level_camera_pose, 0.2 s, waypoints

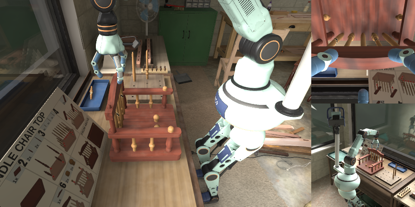R -151 316 590, 0 100 0, -47 0 -88, 85, tips 0 -50 146, 44 25 147, -44 25 146. Base. Camera 633, 1 61 79, 100 -1 0
R462579398500600500453500412085t500500500i500500500m500500500 B500500500

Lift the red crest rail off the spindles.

R462584398500600500453500412085t500499500
